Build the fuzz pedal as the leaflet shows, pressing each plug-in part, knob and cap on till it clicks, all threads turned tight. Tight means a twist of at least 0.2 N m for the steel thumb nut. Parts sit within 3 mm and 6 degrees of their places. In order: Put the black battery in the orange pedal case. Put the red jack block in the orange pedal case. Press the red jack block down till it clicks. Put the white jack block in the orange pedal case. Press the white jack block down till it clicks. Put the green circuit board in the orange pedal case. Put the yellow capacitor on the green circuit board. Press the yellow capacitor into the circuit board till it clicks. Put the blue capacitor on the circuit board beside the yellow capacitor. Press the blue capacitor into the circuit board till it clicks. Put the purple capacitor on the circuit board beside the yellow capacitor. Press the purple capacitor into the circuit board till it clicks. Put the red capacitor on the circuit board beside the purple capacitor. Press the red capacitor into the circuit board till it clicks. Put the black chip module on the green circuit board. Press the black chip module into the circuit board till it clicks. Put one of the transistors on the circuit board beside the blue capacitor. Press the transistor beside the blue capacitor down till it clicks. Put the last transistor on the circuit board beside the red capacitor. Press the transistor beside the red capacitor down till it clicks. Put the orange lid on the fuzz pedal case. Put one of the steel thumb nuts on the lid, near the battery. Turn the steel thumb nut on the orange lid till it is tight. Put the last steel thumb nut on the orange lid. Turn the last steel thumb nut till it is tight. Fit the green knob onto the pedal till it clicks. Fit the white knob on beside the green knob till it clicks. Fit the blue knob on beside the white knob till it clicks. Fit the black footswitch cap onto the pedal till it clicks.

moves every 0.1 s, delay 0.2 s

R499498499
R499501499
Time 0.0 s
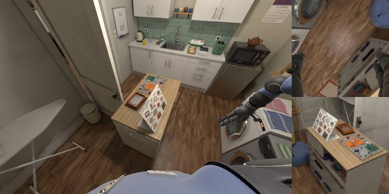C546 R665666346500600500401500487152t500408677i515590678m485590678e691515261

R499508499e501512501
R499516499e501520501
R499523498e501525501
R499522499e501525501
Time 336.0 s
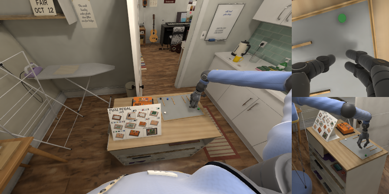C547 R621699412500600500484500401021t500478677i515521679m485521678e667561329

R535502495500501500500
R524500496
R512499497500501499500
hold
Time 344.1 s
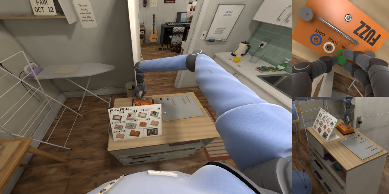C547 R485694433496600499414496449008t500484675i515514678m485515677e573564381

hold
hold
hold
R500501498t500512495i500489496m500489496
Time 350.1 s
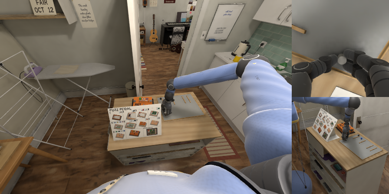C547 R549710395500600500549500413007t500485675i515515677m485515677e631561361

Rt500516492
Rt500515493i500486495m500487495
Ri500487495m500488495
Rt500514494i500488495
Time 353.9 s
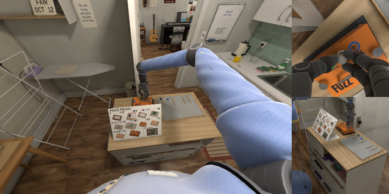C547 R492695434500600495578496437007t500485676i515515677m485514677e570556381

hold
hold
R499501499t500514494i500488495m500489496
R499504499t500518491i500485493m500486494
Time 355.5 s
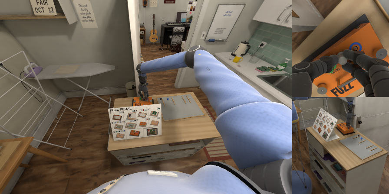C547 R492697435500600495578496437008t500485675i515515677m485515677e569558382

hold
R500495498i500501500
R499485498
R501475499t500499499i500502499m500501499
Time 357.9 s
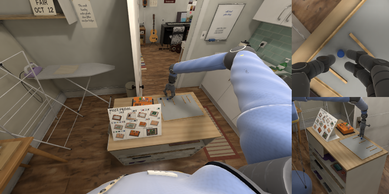C547 R563702444500600500576500435020t500478676i515521678m485521678e617554369

R499521499
R499516500
R499508500
hold
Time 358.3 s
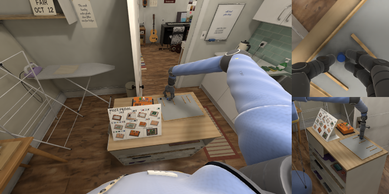C547 R563710444500600500576499435020t500478676i515521678m485521678e614560370

hold
Rt500503500i500496500m500496500
Rt500504500
Rt500504500i500496500m500496500
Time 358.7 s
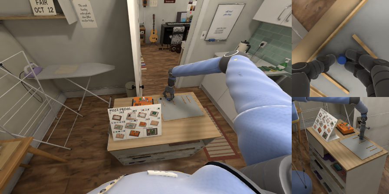C547 R563711444500600500576500435019t500479676i515520678m485520678e614560370

Rt500499500i500500501m500500501
Rt500508497i500494498m500493498
Rt500515493i500488495m500488495
Rt500511496i500492497m500491497
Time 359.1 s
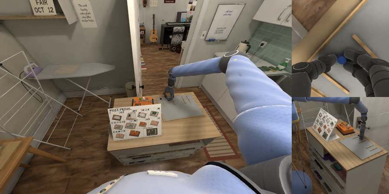C547 R563711444500600500576500435012t500482676i515517678m485517678e614560370

Ri500493498m500492497
Rt500510496i500493497m500490496
Rt500511496i500492497m500489496
Rm500490496
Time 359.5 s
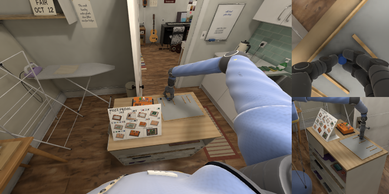C547 R563711444500600500576500435008t500485675i515514677m485515678e614560370

R498496498t500510496i500493498
R493484497
R486473497
R471473495500499500500
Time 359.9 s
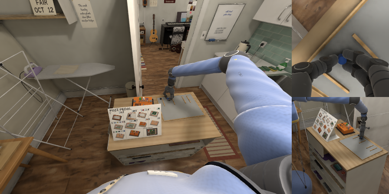C547 R562708444500600500576500435007t500485675i515514677m485515677e614559370

R457480492
R449486491e472496511
R449487492
R450486491500499500500
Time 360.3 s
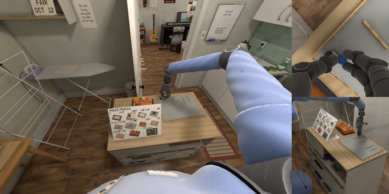C547 R545700441500600500576500436007t500485675i515514677m485515677e608554373

R451485491
R450486491
R450486491t500511495i500493497m500489496
R450487491500499500500e466498510
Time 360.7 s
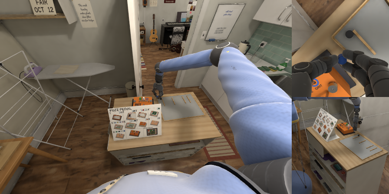C547 R527695438500600500577500436007t500485675i515514677m485515677e600552375

R452488492e466497509
R461495493i500493497
R474501495t500512495
R487503496m500488495
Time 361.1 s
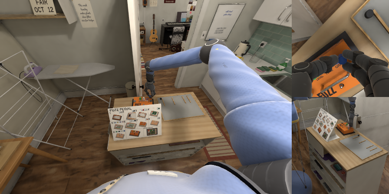C547 R505690435500600500578500437007t500485675i515513677m485515677e584550380

Ri500493497
R500499499
hold
R499499499
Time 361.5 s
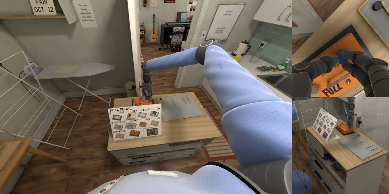C547 R502691434500600500578500437006t500485675i515513677m485515677e582552380

R498502500498500499500
R498506500496500499500
R498506500
R499504500
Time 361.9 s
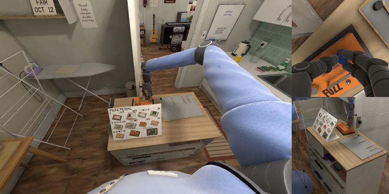C547 R502692434501600498578498437007t500485675i515513677m485515677e580552380

R499501499500499500500
hold
R499498498500500500500
hold
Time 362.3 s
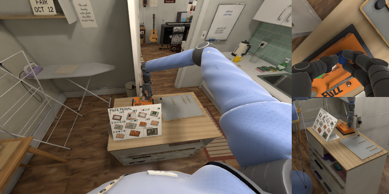C547 R502694434501600496578497438007t500485675i515513677m485515677e578554380

hold
Rt500513495i500491497m500487495
R499500499t500518492i500487495m500483493
R499502499t500520490i500486494m500482492
R499504498
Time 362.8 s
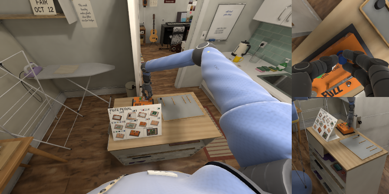C547 R502694434501600496578497437007t500485675i515514677m485515677e578554380

R499505498t500519491
R499505499
R499506499
R500507499
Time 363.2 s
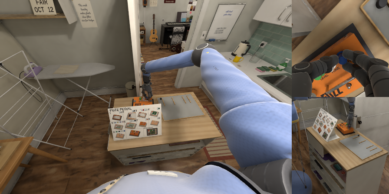C547 R501696434501600496578497437006t500486675i515514677m485515677e578556381

hold
hold
R500502498t500514493i500490496m500486494
R500498498t500505498i500496499m500495498
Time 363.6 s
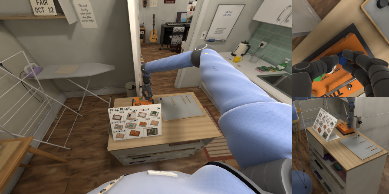C547 R501697435501600496578497437006t500486675i515513676m485515677e577556381

R500498499t500499500i500501500m500501500
R499497499t500498500i500502500m500502500
Rt500498500
R500496498
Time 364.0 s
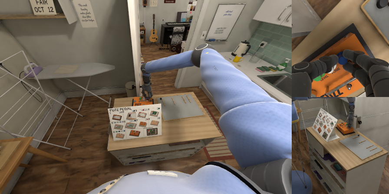C547 R501696434501600496578497437009t500484675i515515677m485517678e578556380

R500491498
R500484499500501500500t500497500i500503500m500503500
R504480500500506500500i500504500
R511480502500512499500t500496500i500505500m500504500
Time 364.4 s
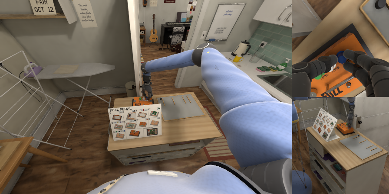C547 R502693434501600496577497437013t500482675i515516677m485518677e579554380

R519489504501521499500t500496501i500504501
R524501506501527499500i500503501
R528507506501530499500
R528507507501530499500t500498501m500501501
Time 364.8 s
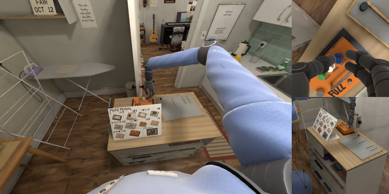C547 R509689437501600497556497417022t500477676i515521677m485522677e587554379

R528507506501530500500e519514495
R526505506501530500500e517513495
R527506505501530499500e516513494
R527506505501530499500
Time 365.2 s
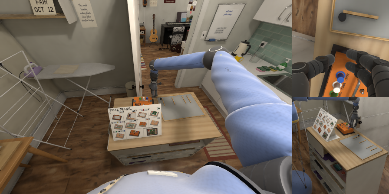C547 R522692440500600498513498401024t500476677i515522678m485523678e596559376

R528506507501530500500
R528507506501530500500
R528506506501530500500
R526506506501529500500
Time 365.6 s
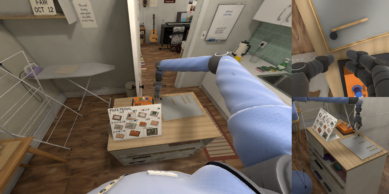C547 R534696443500600499468499405024t500476677i515522678m485523678e604565373

R521510505501524500500
R514513503501516500500
R507509500500508499500
hold
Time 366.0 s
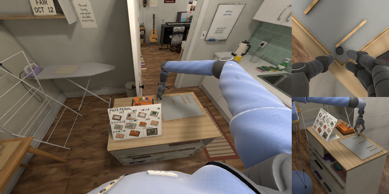C547 R543701446499600500437499422024t500476677i515522678m485523678e609570371

R499498499501500500500
R499498499
hold
R499498499
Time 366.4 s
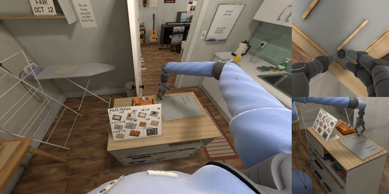C547 R544702446500600500435500424024t500476677i515522678m485523678e610571370

hold
R499504499
R499513498
R499519498
R499519498
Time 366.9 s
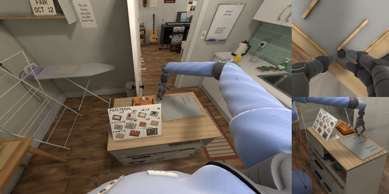C547 R544703446500600500435500424024t500476677i515522678m485523678e609573371

R499512499e492507502
hold
hold
R499499498t500505500i500496501m500495500
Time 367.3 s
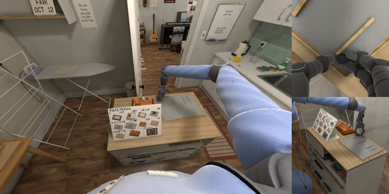C547 R544711446500600500435500424024t500476677i515522678m485523678e607575371

Rm500495500
Rt500505500i500495500m500495500
Rt500504499i500496499m500496499
Rt500511496i500491497m500491497
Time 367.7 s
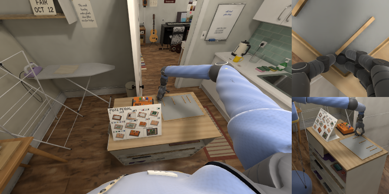C547 R544710446500600500435500424017t500480677i515519678m485519678e607575371

Rt500516493i500488495m500487495
Rt500514494i500490496
Rt500512495
Rt500511496i500492498
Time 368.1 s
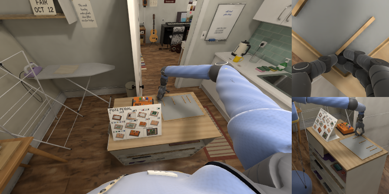C547 R544711446500600500435500424011t500483676i515515677m485518678e607575371

Ri500493498m500489496
hold
R498490499t500511496
R497475498t500510497i500493498m500490497
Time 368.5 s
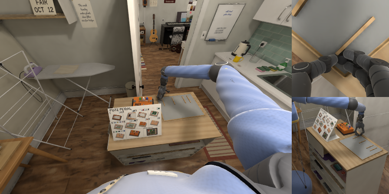C547 R544711446500600500435500424011t500483676i515515677m485518678e607575371

R489467492500502500500i500494498
R476469483500505500500t500509496m500491497
R466476476499506499500t500508496i500495498m500493497
R461479474499507499500t500507497i500496499m500494498
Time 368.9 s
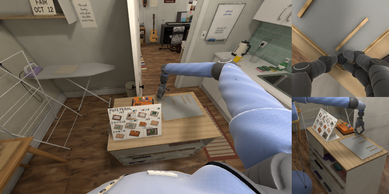C547 R540701443499600500434500425011t500482676i515515677m485517678e609570370

R459482473499507500500t500506498i500497499e486498506
R459483473500507500500t500508497i500496498m500493497e487497505
R460483473500507500500e485495506
R460482473499508500500e479487509
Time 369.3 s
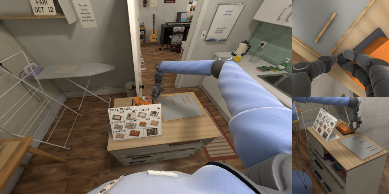C547 R524693433500600500426500432012t500482676i515516678m485518678e606568372

R460482473499508500500t500509497m500492498e476485510
R459482473499507500500t500510496i500494498m500491497e476482509
R462490473499506500500e474484509
R464500476500507500500e475497507
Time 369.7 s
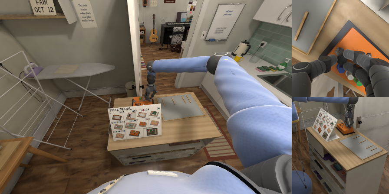C547 R507685421500600500419501442012t500482676i515516677m485518678e597561376

R473512482500505500500e480512504
R487521491e489517501
R496519497
R500510498
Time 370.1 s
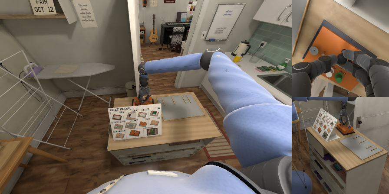C547 R494688413501600500414501448012t500482676i515515677m485518678e589563378

hold
hold
hold
hold
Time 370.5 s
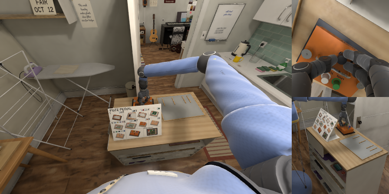C547 R494692412500600500414500448012t500482676i515515677m485518678e588564378

R499503499501501499500
R499506499501501497500
R498506498
R498504498
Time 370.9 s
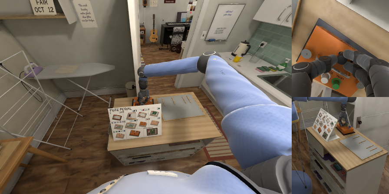C547 R494693412501600501414502449012t500482676i515515677m485518678e586565379

R500502498
hold
R500500499
hold
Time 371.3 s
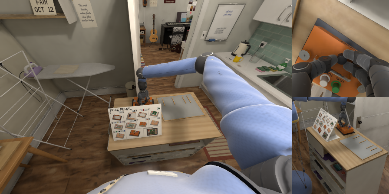C547 R494695412503600501414503449011t500482676i515515677m485518678e586566379

R499499499t500511496i500493498m500489497
R499500499t500516493i500489496m500485494
R499502499t500517493
R499504499i500489496
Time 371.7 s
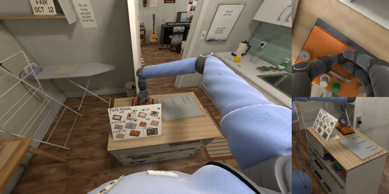C547 R494695412503600501414503449011t500483676i515515677m485517678e585566379

R499504499t500516493
R499505498
R499507498
R499506499
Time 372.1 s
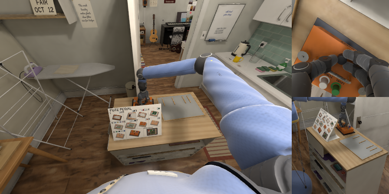C547 R494696412503600501414503449010t500483676i515515677m485517677e585567379

hold
Rt500518492m500486495
Rt500519492i500489496
Rt500514494i500492497m500489496
R499502499t500505498i500497499m500496499
R499499499t500499500i500501500m500501500
R499499499t500498500i500502500m500502500
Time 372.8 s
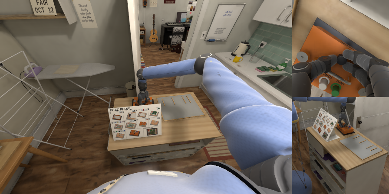C547 R494697413503600501414503449011t500482676i515514677m485516677e585567379

R500498499t500497500i500503500m500503500
hold
R499496499
R499491499i500501500
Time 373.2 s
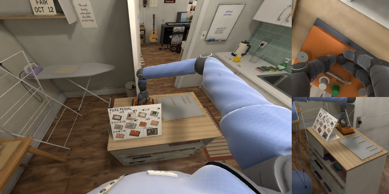C547 R494696412503600501414503449017t500479676i515517677m485520677e585567378

R499483499t500497500i500506500m500504500
R499471498t500487501i500515501m500513501e503481501
R499459498t500486501i500516501m500514501e499465503
R499452499e499456503
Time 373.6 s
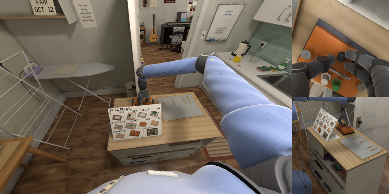C547 R494690412503600501414503449027t500474676i515524677m485524678e587562378

R498452499t500495500m500506500e498453501
R499458499e495458500
R499466499i500501500e496470499
R499482499500500499500
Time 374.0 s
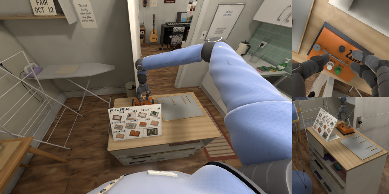C547 R494673412503600502414503449048t500464677i515535678m485535678e587548379

R499493499
hold
hold
hold
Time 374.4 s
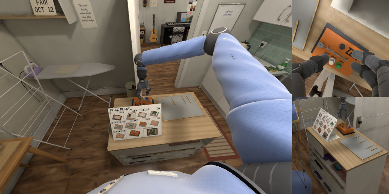C547 R494666412503600502414504449049t500463677i515535678m485536678e586538379

hold
hold
hold
R499499498
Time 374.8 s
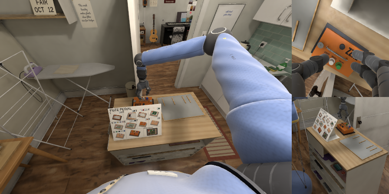C547 R494666412503600502414504449049t500463677i515535678m485536678e586538379

hold
hold
hold
hold
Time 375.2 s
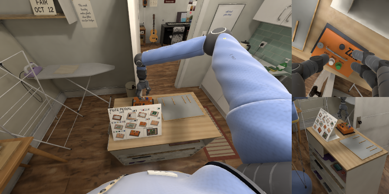C547 R494666412504600502414504449049t500463677i515535678m485536678e586538379

done
